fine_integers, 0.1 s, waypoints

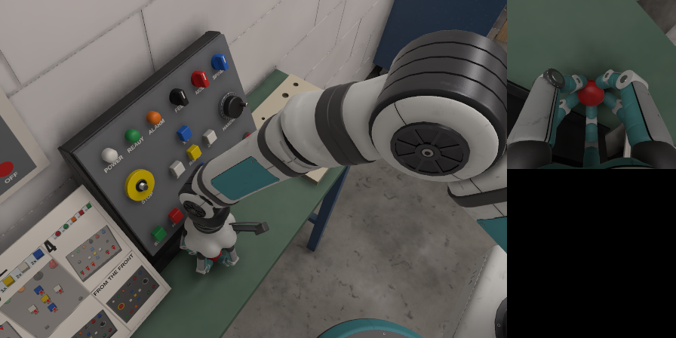R 583 98 7, 0 0 -100, 31 95 0, 32, tips 0 -24 146, 22 -7 146, 14 19 146, -14 20 146, -23 -8 147. Base. Camera 335 341 831, 31 -47 -83, -81 -59 4
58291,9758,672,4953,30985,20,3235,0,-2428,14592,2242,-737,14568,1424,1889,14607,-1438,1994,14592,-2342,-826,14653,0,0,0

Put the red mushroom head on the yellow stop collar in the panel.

58291,9758,2172,4954,30985,23,1772,0,-1596,14206,972,-340,13915,508,730,13864,-630,821,13931,-851,-315,13875,-4,-1,-1
